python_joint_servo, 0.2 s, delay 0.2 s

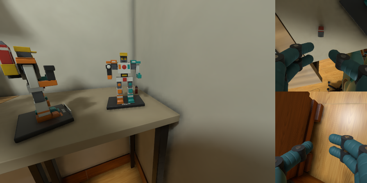R joints 41 -11 147 44 86 23 88, -127 -243 275, -62 -1 -78, 52 74 -42, 25, tips 0 -22 145, 12 21 147, -12 21 147. L joints 118 137 -93 132 -70 93 -55, 240 448 893, -21 -6 -98, 26 -97 0, 24, tips 0 21 145, 12 -20 147, -12 -20 147. Torso joints 370. Base. Head 16 17. Camera 183 26 937, 92 27 -29, 28 -96 0
right.servo_j([0.722, -0.199, 2.557, 0.762, 1.503, 0.408, 1.538])
right.gripper.move(0.025)
right.move_thumb(0.000, -0.022, 0.145)
right.move_index(0.012, 0.021, 0.147)
right.move_middle(-0.012, 0.021, 0.147)
left.servo_j([2.055, 2.384, -1.627, 2.308, -1.228, 1.631, -0.968])
left.gripper.move(0.024)
left.move_thumb(0.000, 0.021, 0.145)
left.move_index(0.012, -0.020, 0.147)
left.move_middle(-0.012, -0.020, 0.147)
torso.move(0.370)
base.move(0.000, 0.000, 0.000)
head.move(0.283, 0.299)

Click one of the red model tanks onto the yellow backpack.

right.gripper.move(0.026)
right.move_thumb(0.000, -0.021, 0.146)
left.servo_j([2.003, 2.366, -1.716, 2.326, -1.303, 1.504, -0.972])
left.move_thumb(0.000, 0.022, 0.146)
left.move_middle(-0.012, -0.021, 0.147)
head.move(0.282, 0.300)
